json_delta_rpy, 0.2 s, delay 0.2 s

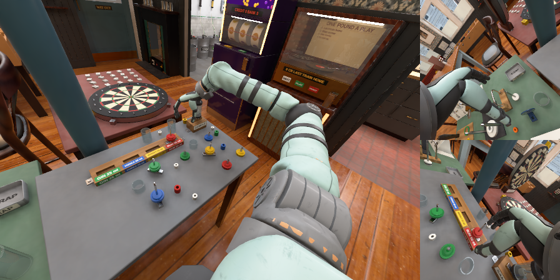R 475 -431 167, -6 20 -98, 95 31 1, 51, tips 12 7 104, 18 71 105, 3 71 105. L 516 205 284, 0 0 -100, -100 0 0, 81, tips 13 10 103, 18 -89 104, 3 -90 105. Base. Head -52 37. Camera 119 -70 514, 40 -63 -67, -78 -61 11

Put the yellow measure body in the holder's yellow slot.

{"right": {"position": {"x": -35.6, "y": -13.3, "z": -21.4}, "rotation": {"roll": -3.6, "pitch": -1.7, "yaw": 2.9}, "grip": 0.64}, "left": {"position": {"x": -0.3, "y": -0.1, "z": 0.1}}}
